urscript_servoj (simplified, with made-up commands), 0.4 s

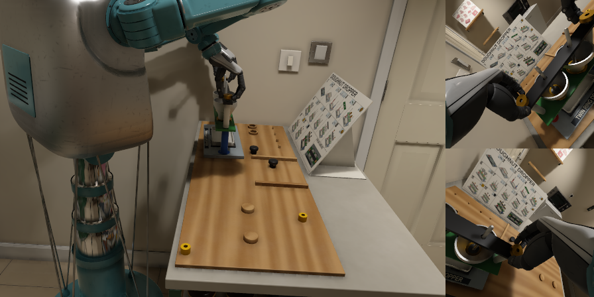R joints 114 30 -121 128 74 -96 151, 392 -197 229, 0 0 -100, 57 -82 0, 28, tips 14 23 125, 22 66 125, 4 66 126. L joints 65 6 -46 70 55 -76 -14, 561 -16 227, 0 -1 -100, -52 85 -1, 27, tips 15 -25 124, 21 -68 126, 4 -68 125. Torso joints 419. Base. Camera -442 -932 532, 68 61 -41, 69 -72 7
right: servoj([1.9979, 0.5297, -2.1056, 2.2306, 1.2951, -1.6695, 2.6270])
right: rq_move(180)
right: set_thumb([0.014, 0.023, 0.125])
right: set_index([0.022, 0.066, 0.125])
right: set_middle([0.004, 0.066, 0.126])
left: servoj([1.1287, 0.1004, -0.8029, 1.2282, 0.9660, -1.3336, -0.2392])
left: rq_move(182)
left: set_thumb([0.015, -0.025, 0.124])
left: set_index([0.021, -0.068, 0.126])
left: set_middle([0.004, -0.068, 0.125])
set_torso([0.419])
set_base([0.000, 0.000, 0.0000])

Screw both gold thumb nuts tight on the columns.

right: servoj([2.0761, 0.8731, -2.2297, 2.4461, 0.8339, -1.2272, 1.7979])
right: rq_move(160)
right: set_thumb([0.015, 0.022, 0.125])
right: set_index([0.022, 0.072, 0.126])
right: set_middle([0.004, 0.072, 0.126])
left: servoj([1.0847, 0.0901, -0.8444, 1.3842, 0.6472, -1.4021, 0.2993])
left: rq_move(159)
left: set_thumb([0.015, -0.022, 0.124])
left: set_index([0.021, -0.072, 0.125])
left: set_middle([0.004, -0.072, 0.125])
set_base([0.000, 0.000, 0.0002])
